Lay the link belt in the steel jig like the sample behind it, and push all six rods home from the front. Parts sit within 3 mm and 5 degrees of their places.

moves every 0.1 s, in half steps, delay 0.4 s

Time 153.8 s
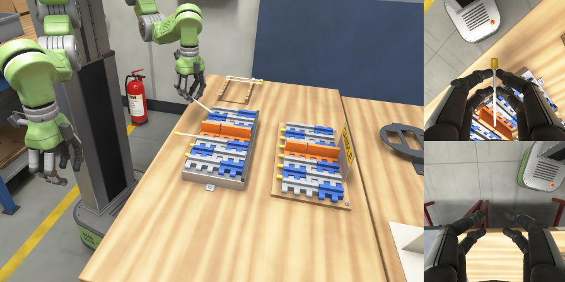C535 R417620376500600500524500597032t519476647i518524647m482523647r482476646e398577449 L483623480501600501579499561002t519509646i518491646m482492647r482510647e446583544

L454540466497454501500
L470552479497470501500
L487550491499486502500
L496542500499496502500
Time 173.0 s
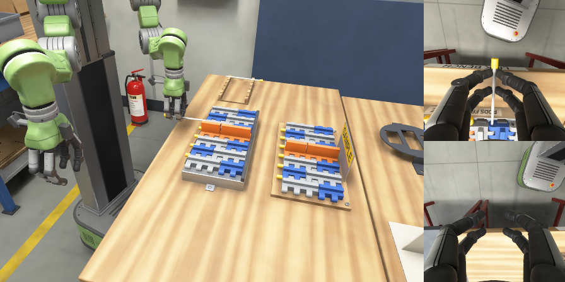C535 R417620376500600500524500597032t519476647i518524647m482523647r482476646e398577448 L472639474500600500522500598001t518508647i518491647m482490646r482508647e444595544

L547498492
L547498492
L542498492
L535498493
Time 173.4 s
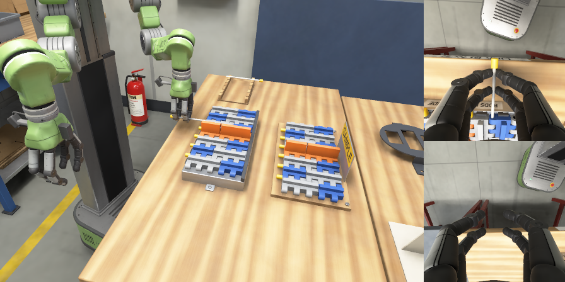C535 R417620376500600500524500597032t519476647i518524647m482523647r482476646e398577448 L479639472500600500522500598001t518508647i518491647m482490646r482508647e446595540

L519500498
hold
hold
L501498503t500496498i500506497m500504498r500494497
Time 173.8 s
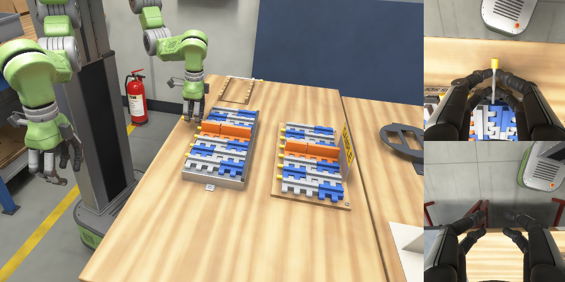C535 R417620376500600500524500597032t519476647i518524647m482523647r482476646e398577448 L489639470500600500522500598001t518508647i518491647m482490646r482508647e451593535

Lt500499499i500502499m500502499r500498499
L499498502t500501500i500499500m500499500r500501500
Lt500501500i500499500r500502500
Lt500502500i500498500m500498500r500502500
